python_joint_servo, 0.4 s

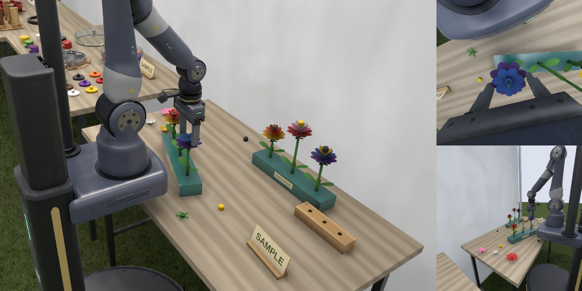R joints 2 7 131 1 42 2, 279 -6 196, 0 1 -100, 8 100 1, 72. Torso joints 550. Base. Camera -359 -1013 876, 52 69 -51, 82 -57 6
arm.servo_j([0.037, 0.127, 2.284, 0.012, 0.728, 0.029])
arm.gripper.move(0.072)
torso.move(0.550)
base.move(0.000, 0.000, 0.000)

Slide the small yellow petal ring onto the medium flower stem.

arm.servo_j([-0.139, -0.008, 2.246, 0.007, 0.895, 0.219])
arm.gripper.move(0.067)
